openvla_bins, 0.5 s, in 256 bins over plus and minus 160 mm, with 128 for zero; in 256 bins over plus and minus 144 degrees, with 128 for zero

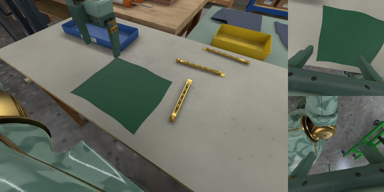R 228 178 -159, -22 81 54, 77 48 -41, 110. L -127 -149 373, 0 59 81, 83 45 -33, 110. Base. Head 34 54. Camera 352, 0 -59 -81

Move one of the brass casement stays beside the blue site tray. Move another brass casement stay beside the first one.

106 105 189 131 174 161 255 128 128 128 128 128 128 255 128 128 128 128 128
